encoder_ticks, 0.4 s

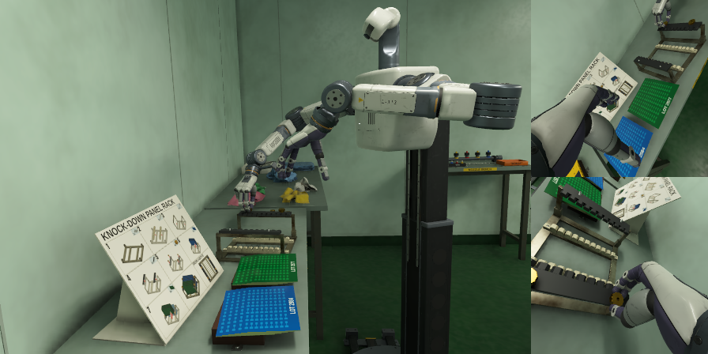R joints 65 66 -97 95 94 -26 -27, 513 -306 951, 0 0 -100, 69 72 0, 17, tips 15 31 124, 23 63 125, 5 63 125, -10 43 56, -22 42 51. L joints 55 77 -51 116 96 -61 -17, 477 294 1174, 0 0 -100, -64 77 0, 96, tips 15 12 123, 21 -106 124, 4 -106 125, -13 -107 122, -28 -104 102. Torso joints 873. Base. Camera 816 1234 1336, -24 -96 -16, -97 25 -5
2782,2802,946,3132,3114,1749,1743,17,15,31,124,23,63,125,5,63,125,-10,43,56,-22,42,51,2672,2929,1465,3364,3135,1354,1857,96,15,12,123,21,-106,124,4,-106,125,-13,-107,122,-28,-104,102,873,0,0,2048

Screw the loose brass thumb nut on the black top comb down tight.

2757,2818,959,3203,2721,1752,2262,2,21,67,107,20,43,117,5,46,117,-11,42,56,-21,41,51,2672,2930,1465,3365,3136,1355,1857,96,15,12,123,21,-106,124,4,-106,125,-13,-107,122,-28,-104,102,873,0,0,2048
